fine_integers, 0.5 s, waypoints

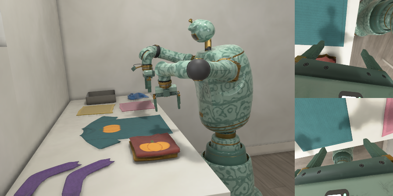R 459 -124 995, 0 -1 -100, 0 -100 1, 110. L 399 154 933, -7 -10 -99, -99 14 6, 110. Base. Camera 669 1435 1282, -12 -97 -22, -99 14 -6
45947,-12363,99498,31360,-46,41,11000,39854,15394,93347,19847,-22766,392,11000,0,0,0

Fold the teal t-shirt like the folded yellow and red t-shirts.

45952,-12343,99493,31359,-44,35,11000,41379,16983,93162,22247,-22196,-29,11000,-5,-14,-2
